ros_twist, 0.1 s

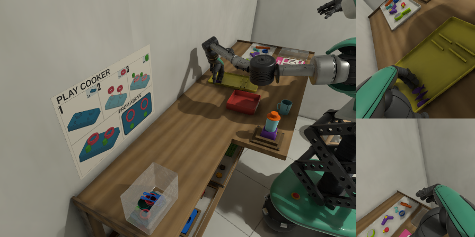R 429 -343 306, 60 48 -64, 69 -72 10, 96, tips 15 -12 123, 21 106 124, 4 106 125, -13 107 122, -28 104 102. L 633 261 25, -12 15 -98, -31 93 18, 59, tips 15 -10 124, 24 -84 125, 6 -83 125, -10 -40 66, -21 -39 60. Base. Camera -141 1201 650, 61 -52 -60, -65 -76 0

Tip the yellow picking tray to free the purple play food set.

right_twist: {linear: {x: 0.000, y: 0.000, z: 0.000}, angular: {x: 0.00, y: 0.00, z: 0.00}}
right_gripper: {position: 0.096}
right_thumb: {thumb_x: 0.000, thumb_y: 0.000, thumb_z: 0.000}
right_index: {index_x: 0.000, index_y: 0.000, index_z: 0.000}
right_middle: {middle_x: 0.000, middle_y: 0.000, middle_z: 0.000}
right_ring: {ring_x: 0.000, ring_y: 0.000, ring_z: 0.000}
right_little: {little_x: 0.000, little_y: 0.000, little_z: 0.000}
left_twist: {linear: {x: 0.000, y: 0.000, z: 0.000}, angular: {x: 0.00, y: 0.00, z: 0.00}}
left_gripper: {position: 0.060}
left_thumb: {thumb_x: 0.000, thumb_y: 0.000, thumb_z: 0.000}
left_index: {index_x: 0.000, index_y: 0.000, index_z: 0.000}
left_middle: {middle_x: 0.000, middle_y: 0.000, middle_z: 0.000}
left_ring: {ring_x: 0.000, ring_y: 0.000, ring_z: 0.000}
left_little: {little_x: 0.000, little_y: 0.000, little_z: 0.000}
cmd_vel: {linear: {x: 0.000, y: 0.000}, angular: {z: 0.00}}
